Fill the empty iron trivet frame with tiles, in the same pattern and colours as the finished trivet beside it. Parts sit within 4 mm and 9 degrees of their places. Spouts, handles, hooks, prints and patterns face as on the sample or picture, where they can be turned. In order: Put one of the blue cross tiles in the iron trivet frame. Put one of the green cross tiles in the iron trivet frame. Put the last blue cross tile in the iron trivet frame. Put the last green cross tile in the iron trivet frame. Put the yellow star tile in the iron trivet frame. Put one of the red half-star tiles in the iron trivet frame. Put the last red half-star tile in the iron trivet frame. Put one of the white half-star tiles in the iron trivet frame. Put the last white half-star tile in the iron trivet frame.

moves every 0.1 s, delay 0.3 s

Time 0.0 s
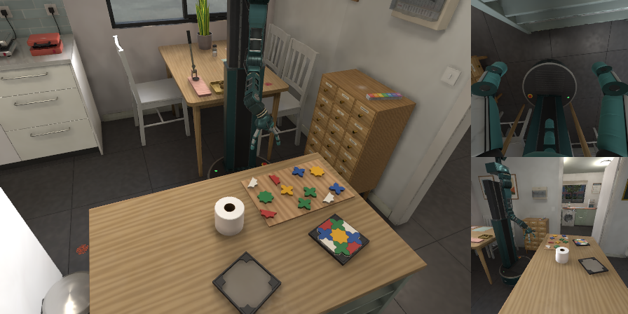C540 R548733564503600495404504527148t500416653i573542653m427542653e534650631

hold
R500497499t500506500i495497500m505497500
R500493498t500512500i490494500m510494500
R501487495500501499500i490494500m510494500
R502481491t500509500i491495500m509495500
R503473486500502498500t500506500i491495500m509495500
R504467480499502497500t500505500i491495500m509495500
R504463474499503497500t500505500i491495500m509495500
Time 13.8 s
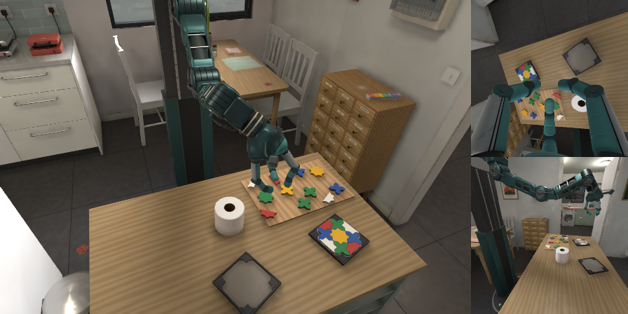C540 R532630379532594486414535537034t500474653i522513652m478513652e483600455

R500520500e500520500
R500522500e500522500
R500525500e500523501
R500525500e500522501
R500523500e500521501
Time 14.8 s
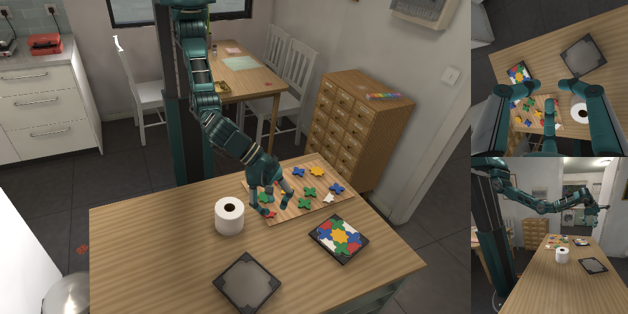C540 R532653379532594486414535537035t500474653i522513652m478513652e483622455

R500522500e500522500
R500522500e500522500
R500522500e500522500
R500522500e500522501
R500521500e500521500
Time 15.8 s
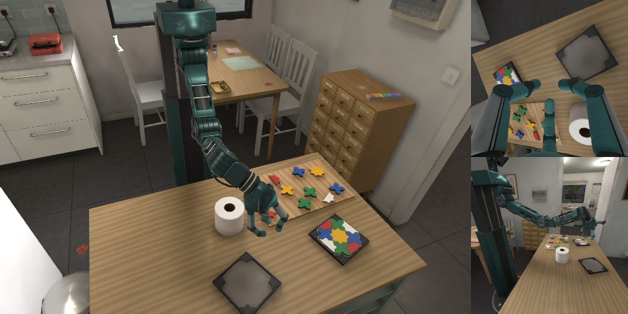C540 R532677379532594486414535537035t500474653i522513652m478513652e483647455

R500521500e500521500
R500520500e500520500
R500519500e500520500
R500519500e500520500
R500521500e500521500
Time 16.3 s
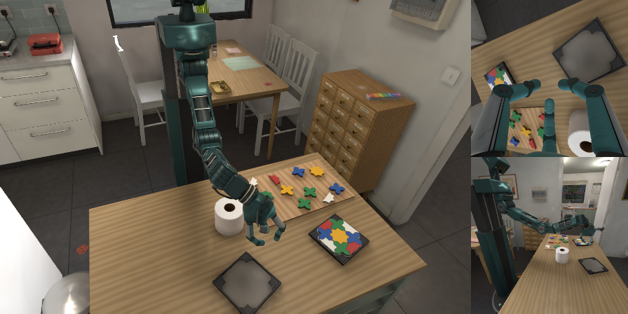C540 R532689379532594486414535537035t500474653i522513652m478513652e483658455

R500522500e500521500
R500521500e500521500
R500520500e500521500
R500520500e500521500
R500521500e500521500
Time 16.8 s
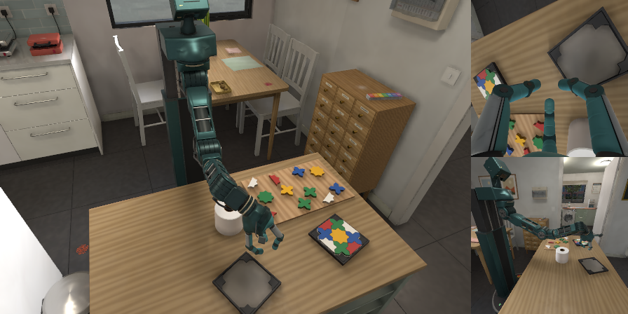C540 R532700379532594486414535537035t500474653i522513652m478513652e483669455

R500520500e500521500
R500517500e500520499
R500513500e500517499
R500509500e500511500
R500506500e500506500
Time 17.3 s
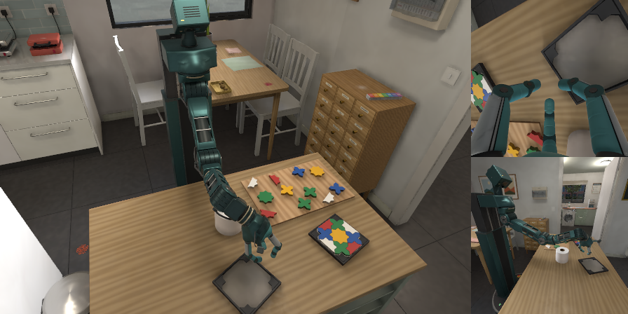C540 R532711379532594486414535537035t500474653i522513652m478513652e483681455

hold
hold
hold
R499503500
R499506500
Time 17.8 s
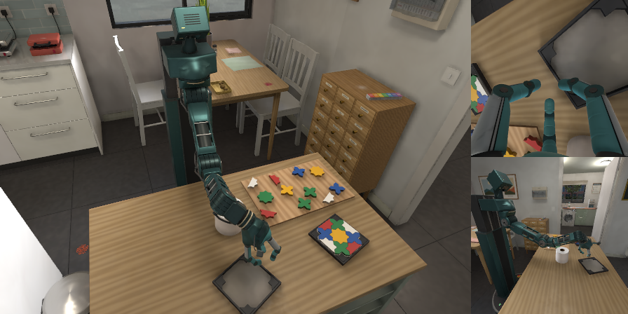C540 R532714379532594486414535537035t500474653i522513652m478513652e483684455

R500510500
R500513500
R500514500
R500513500
R500511500
R501509501
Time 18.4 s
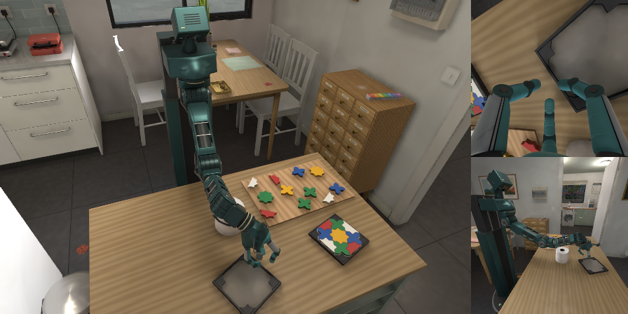C540 R532718379532594486414535537035t500474653i522513652m478513652e483686456

R503506504
R506503507
R509502510
R512501513
R515502517
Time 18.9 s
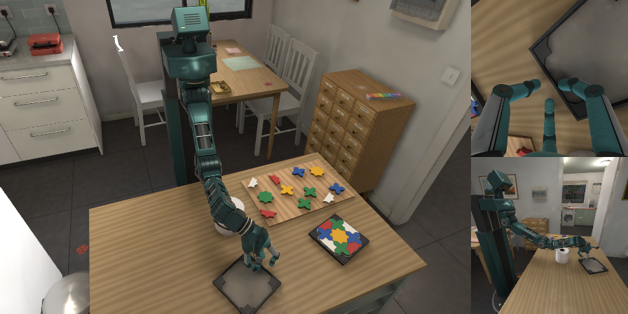C540 R533723380532594486414535537035t500474653i522513652m478513652e483689457

R517503519i496498499
R519503521501500500500i495497499
R519503521i494497499
R518503521i494496499
R518502520
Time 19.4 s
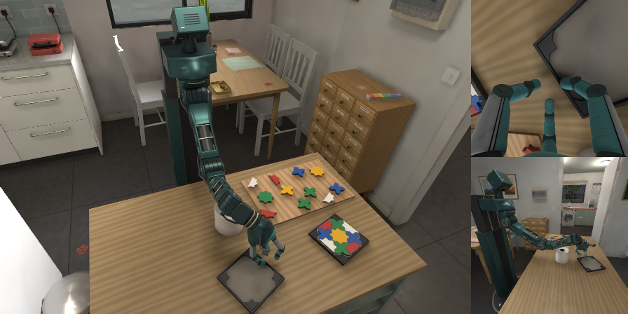C540 R539723387532594485414535537037t500474653i526515653m478513652e487696463

R518502520i494497499
R516502519
R514502516
R511501512i495497498
R506498507
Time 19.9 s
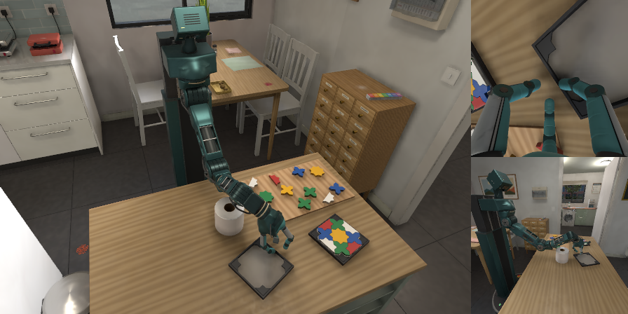C540 R548723397532594485414535537035t500474653i523513653m478513652e491702469

R501494501
R499486498
R498481498i499500500
R498483498i503502501
R499488499
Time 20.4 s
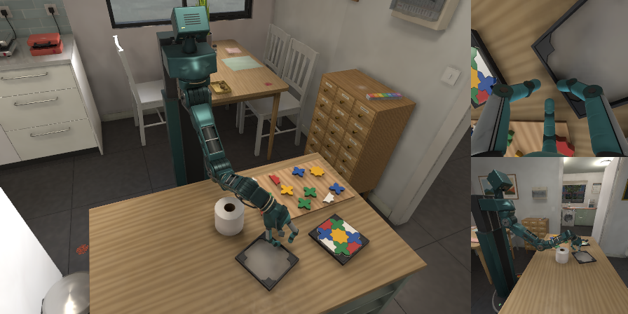C540 R551721401532594486414535537032t500474653i519511651m478513652e493702469

R500494500i503502501
R500498500
hold
hold
hold
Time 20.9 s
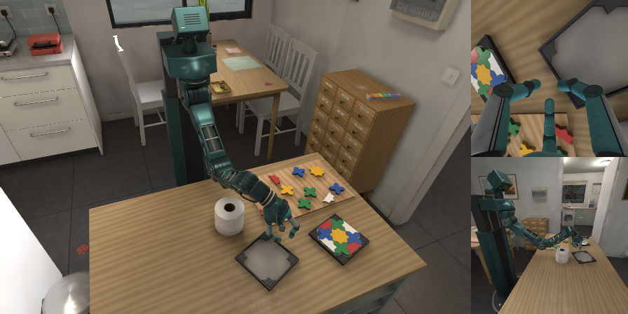C540 R551714401532594486414535537034t500474653i521512652m478513652e494699467

R503498503499499502500t500495500i505503500m495503500
R507496508499497504500t500489500i510506500m490506500
R513494515498494508500t500484500i514508500m486508500
R518493520496491511500t500486500i513508500m487507500
R521493525495488514500
R523494530494487516500
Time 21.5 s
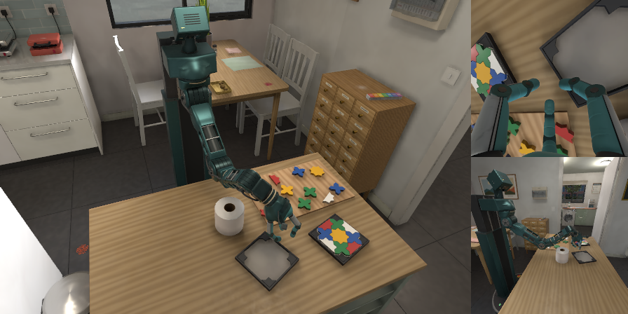C540 R553713403528595486411532534048t500467653i527516652m472516652e497698468

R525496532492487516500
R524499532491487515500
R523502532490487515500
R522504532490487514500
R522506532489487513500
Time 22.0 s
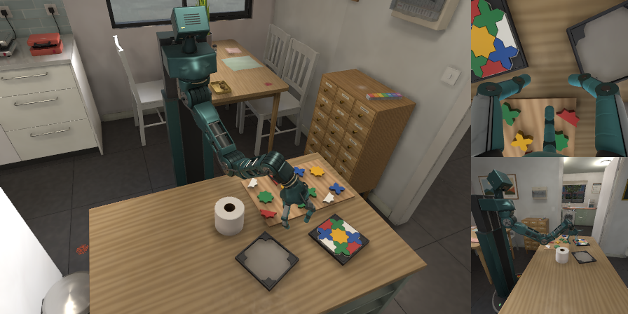C540 R564710418506597477401508510072t500456653i538522652m462522652e512695475

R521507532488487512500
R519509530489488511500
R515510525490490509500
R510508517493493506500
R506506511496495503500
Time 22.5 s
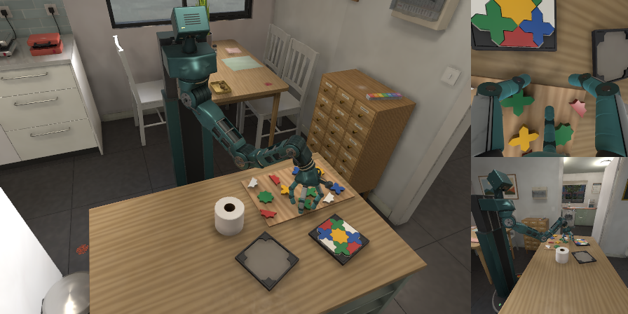C540 R576713435490589456403482486072t500456653i538522652m462522652e522699491

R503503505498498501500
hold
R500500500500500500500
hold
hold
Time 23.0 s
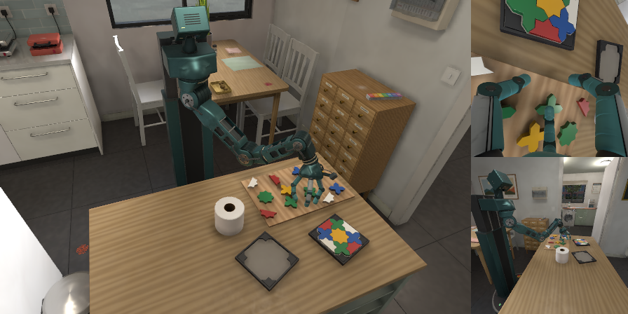C540 R580716442488584446406473479072t500456653i538522652m462522652e524701496

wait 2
R504498502500497500500
R510496505501494500500
R518493510501489500500
R525491514501484500500
R532492517502479500500
R536494519503477500500
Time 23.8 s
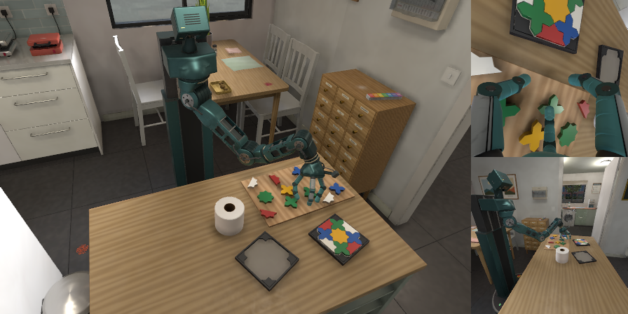C540 R584715444493584446409473470072t500456653i538522652m462522652e525699497

R538497520502476500500
R538499519502476500500
R538502519503476500500
R537505519502476500500
R534508517502478500500
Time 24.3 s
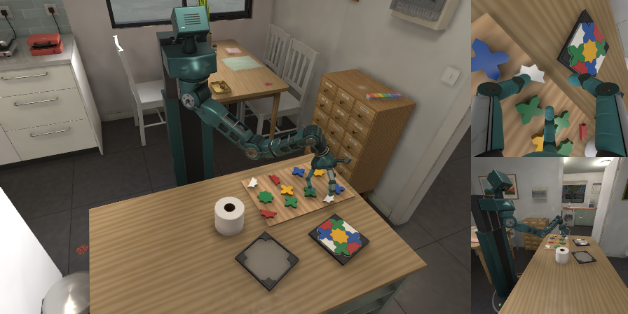C540 R604712455514586451430474433072t500456653i538522652m462522652e532690497

R529508515502481500500
R520507511501487500500
R512506506501492500500
R505503503501496500500
hold
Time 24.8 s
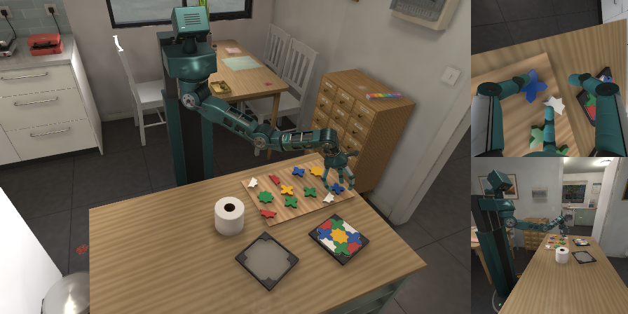C540 R622716464530588462459476412072t500456653i538522652m462522652e539676497

hold
R500500499
hold
hold
hold
R498504502t500506500i495497500m505497500
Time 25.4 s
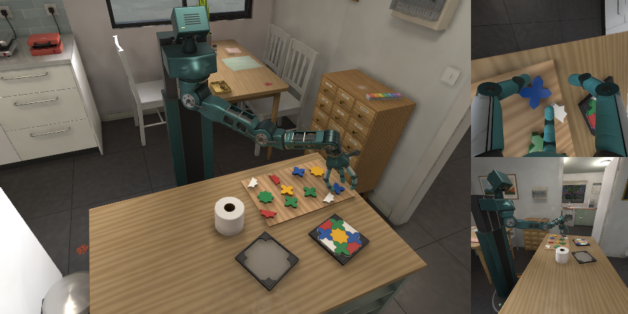C540 R623717465531588464462476410072t500456653i538522652m462522652e540674497

R497508504t500512500i490494500m510494500
R497510504t500513500i490494500m510494500
R498510502499500500500t500513500i490494500m511494500
R500507501t500512500i490494500m510494500
R500504501t500506500i490494500m510494500
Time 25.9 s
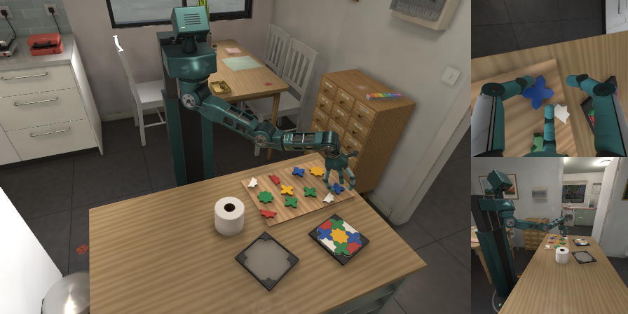C540 R622720466531588464462476410054t500466653i531518652m469518653e539677498

Rt500501500i495497500m501500500
Rt500503499i499500500m503498499
Rt500508497i497498498m506496497
Rt500511496i493496496m511494495
Rt500512495i490494495m513492494
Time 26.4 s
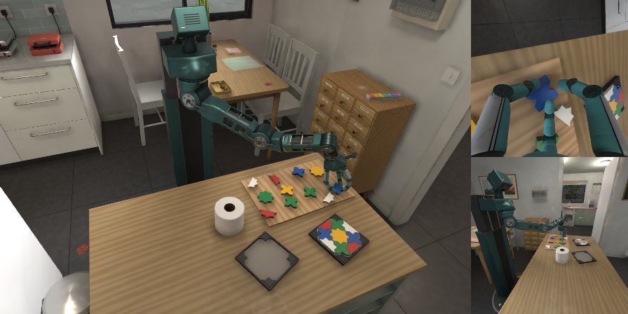C540 R622721466531587463462476411036t500473653i521512653m475514653e538679498

Rt500511496i493496497
R500498499
R499494499t500507498i503502502m508495497
R497488496500501500500
R493483491500502500500
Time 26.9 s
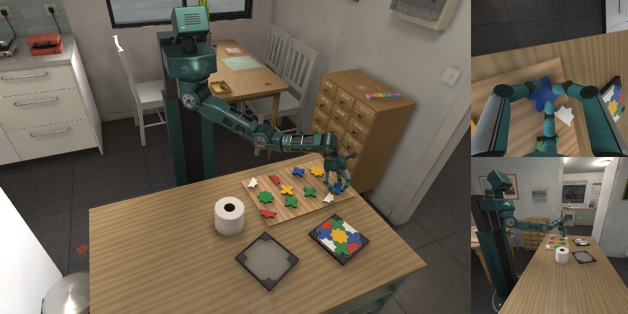C540 R622721466531588463462476411027t500475652i512507648m476514652e538679498

R485481481500504500500
R476482473500507500500
R469487465500509500500
R465490461500510500500
R462493459500510500500
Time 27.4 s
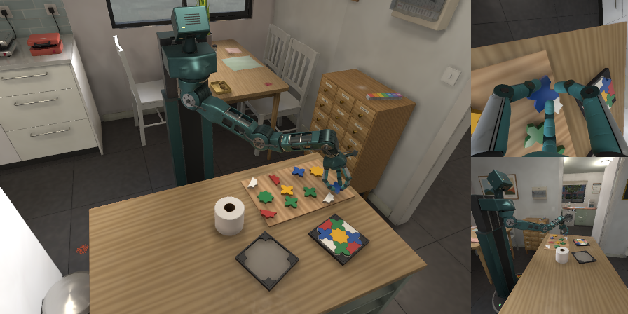C540 R615713458529588461457476413030t500475653i515509650m476514653e536680494

R462495459500510501500
R461497459500511501500
R462496458500511500500
R462498458500511500500
R463499458500511500500
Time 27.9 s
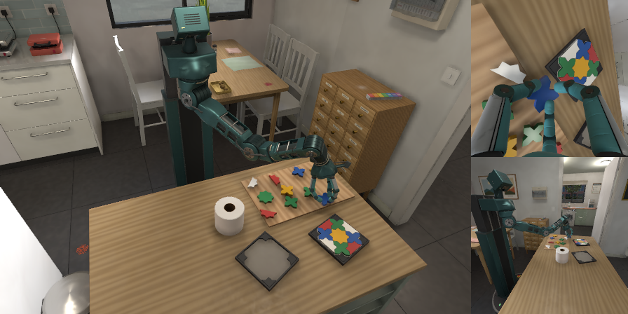C540 R595709436521588457441476423030t500475653i515509650m476514653e526685483

R463501458500511500500
R463501457499511500500
R464503457499511501500
R464504457500511501500
R464505457500511500500
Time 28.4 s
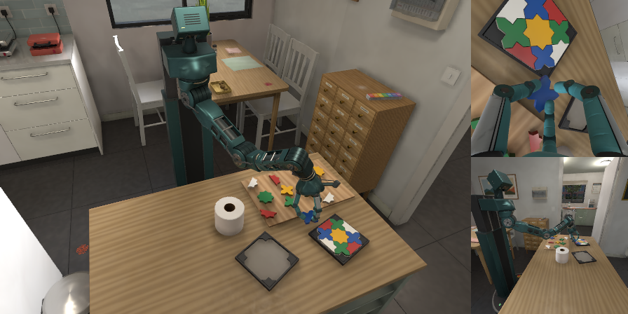C540 R574709412511588453426476437030t500475653i515509650m476514653e516685472

R464506458500510499500
R467507463499509500500
R472508469499508500500
R481506479500505500500
R488504488500503500500
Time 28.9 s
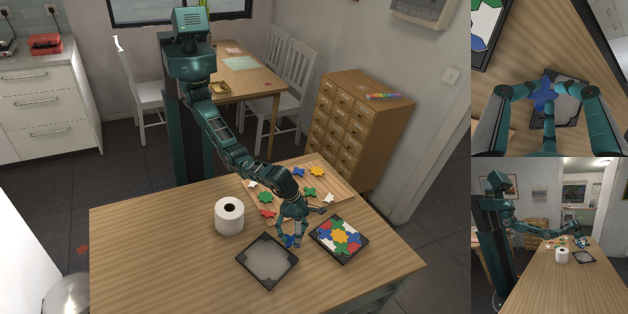C540 R556712390503588452416476452030t500475653i515509650m476514653e508680463

R495501494
hold
R500500500
hold
hold
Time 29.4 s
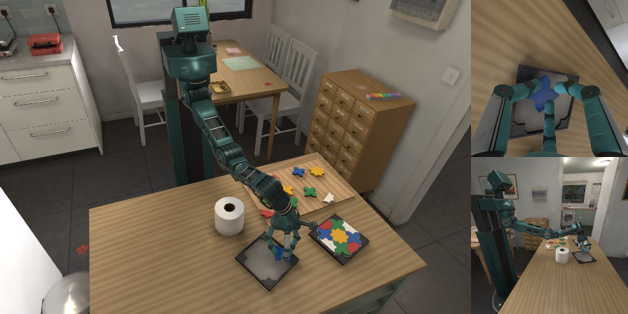C540 R548715382499588452413476458030t500475653i515509650m476514653e503675459

hold
R500502500
R501504500500499500500
R501508500500498500500
R501510500500498500500
R500510501
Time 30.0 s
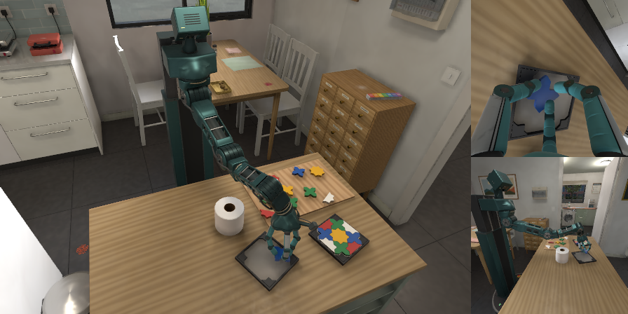C540 R548716382499588452413476457030t500475653i515509650m476514653e503675459

R500507500
R501504500
R502501500
hold
hold
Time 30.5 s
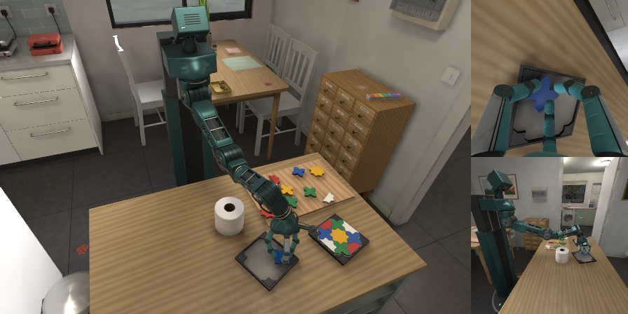C540 R549720382500588452414476456030t500475653i515509650m476514653e503677459

R500500500
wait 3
Rt500504499m504498499
R500499499t500501500m501500500
Rt500499500i501501500m499500500
Rt500498500i502501500m499501500
Rt500498499i503502500m498501499
Rt500495500i508504501m497502500
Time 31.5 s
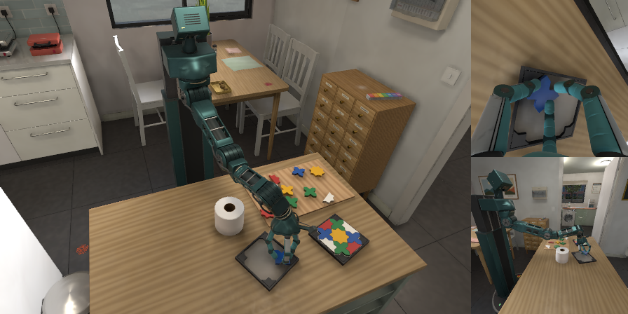C540 R549720382500588452414476456032t500474653i515509650m475515653e503676459

Ri508505502m498501500
Rt500497500i507504502m501500500
R500500500t500498500i505503502m500500499
R500498500t500493500i508505501m495503500
R500494500t500488500i512507500m490506500
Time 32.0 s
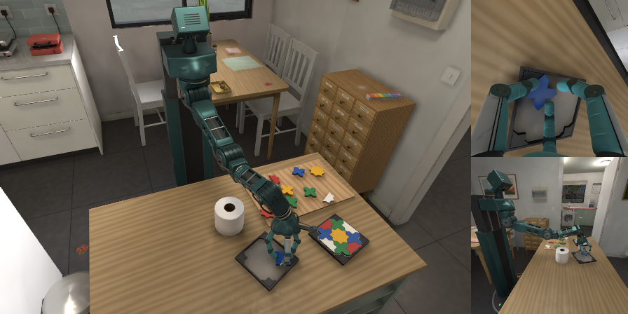C540 R549720382500588452414476456042t500470653i523513651m472516653e503676459

R503488505t500488500i512507500m489506501
R506484512m492504500
R512483523499501500500
R518484533
R522488542499502500500
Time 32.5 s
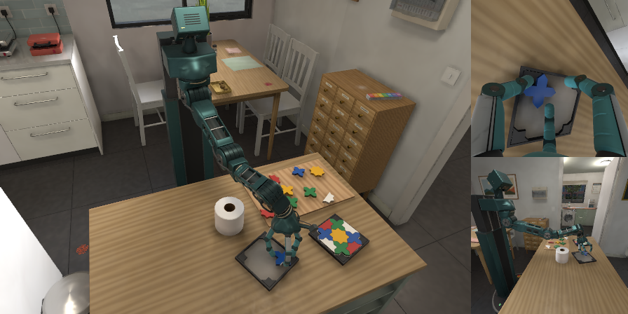C540 R550716383500588452414476456067t500457653i536521653m464521653e504677460

R525492547499502500500
R527495550499502501500
R527497550498502500500
R527500550498502500500
R527501550499502500500
